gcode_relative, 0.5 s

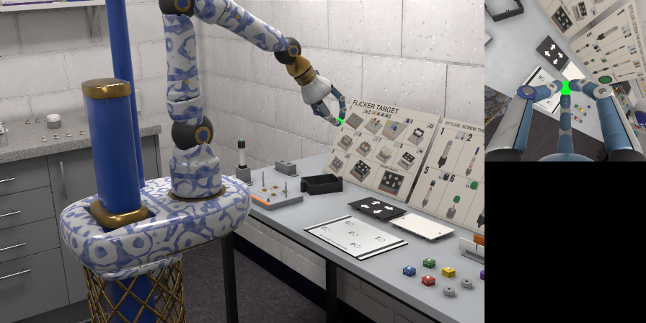R 470 -103 318, 56 -14 -82, 19 -94 29, 14, tips 0 -13 146, 13 7 146, -14 9 146. Base. Camera -596 -1386 712, 48 83 -29, 86 -52 -5

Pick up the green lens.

G91 G1 X-9.2 Y116.9 Z18.2 A1.8 B-0.5 C13.2 S0.3
